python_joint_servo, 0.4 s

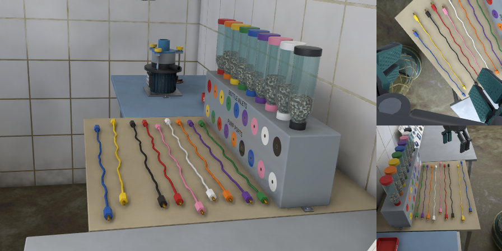R joints 151 54 32 113 -62 -77 36, 644 -368 428, 0 0 -100, 3 -100 0, 112. Torso joints 741. Base. Camera -253 -1354 503, 73 61 -32, 66 -75 5
arm.servo_j([2.630, 0.949, 0.564, 1.965, -1.082, -1.341, 0.634])
arm.gripper.move(0.112)
torso.move(0.741)
base.move(0.000, 0.000, 0.000)

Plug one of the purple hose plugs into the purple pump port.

arm.servo_j([2.464, 0.929, 0.589, 1.882, -1.148, -1.243, 0.398])
base.move(0.000, 0.000, 0.001)
